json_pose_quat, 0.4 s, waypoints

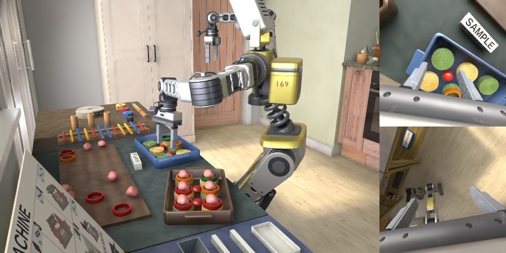R 349 -307 311, 0 0 -100, 0 -100 0, 110. L 305 343 79, 4 9 -100, 93 -38 0, 64. Base. Camera -219 1364 502, 37 -88 -30, -92 -38 -2
{"right": {"position": [0.349, -0.307, 0.311], "rotation": [0.000, -1.000, 0.000, 0.000], "gripper": 0.110}, "left": {"position": [0.305, 0.343, 0.079], "rotation": [0.026, -0.829, -0.558, -0.041], "gripper": 0.064}, "base": [0.000, 0.000, 0.000]}

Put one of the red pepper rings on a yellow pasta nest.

{"right": {"position": [0.349, -0.308, 0.311]}, "left": {"position": [0.287, 0.492, 0.079], "rotation": [-0.004, -0.866, -0.500, 0.005]}}
